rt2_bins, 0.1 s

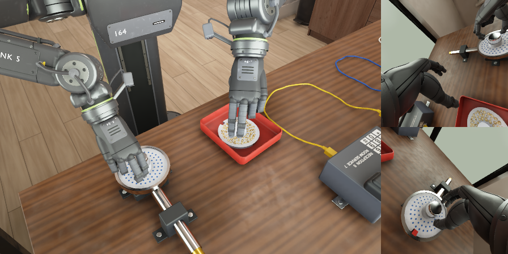R 526 -179 83, 0 0 -100, 99 17 0, 41, tips 13 12 105, 20 66 106, 5 65 105, -8 34 55, -18 33 50. L 566 31 153, 0 1 -100, -82 57 0, 70, tips 12 3 105, 20 -80 106, 5 -80 106, -8 -34 56, -18 -33 50. Camera 883 -216 538, -63 29 -72, 46 89 -4

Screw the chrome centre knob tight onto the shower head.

0 128 133 129 128 128 128 125 128 128 128 128 128 128 128 128 128 128 128 128 128 128 128 128 128 128 128 128 128 33 128 128 128 128 128 128 128 128 128 128 128 128 128 128 128
